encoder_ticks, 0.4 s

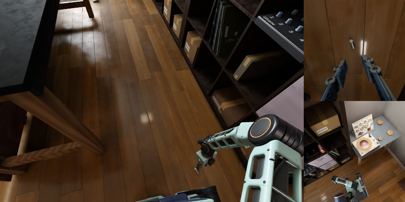R joints -51 86 11 91 -68 26 7, 254 302 170, 9 -23 -97, 92 39 0, 40. Torso joints 17. Base. Head 84 58. Camera -73 204 1139, 5 53 -85, 99 -10 0
1466,3030,2178,3088,1272,2342,2130,40,17,0,0,2048,3005,2707

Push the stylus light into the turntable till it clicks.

1457,3181,2174,2922,1277,2338,2099,40,17,0,0,2048,3004,2707
